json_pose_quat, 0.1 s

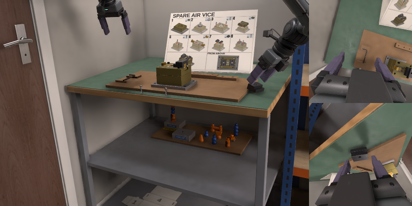R 295 -308 50, 16 57 -80, -92 38 9, 66. L 257 270 222, 37 4 -93, 11 -99 0, 94. Base. Camera -798 -549 341, 80 50 -32, 51 -86 -6
{"right": {"position": [0.295, -0.308, 0.050], "rotation": [0.235, -0.516, 0.797, 0.208], "gripper": 0.066}, "left": {"position": [0.257, 0.270, 0.222], "rotation": [0.010, -0.980, -0.054, -0.191], "gripper": 0.094}, "base": [0.000, 0.000, 0.000]}

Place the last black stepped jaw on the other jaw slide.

{"right": {"position": [0.296, -0.305, 0.037], "rotation": [0.235, -0.517, 0.795, 0.211]}}
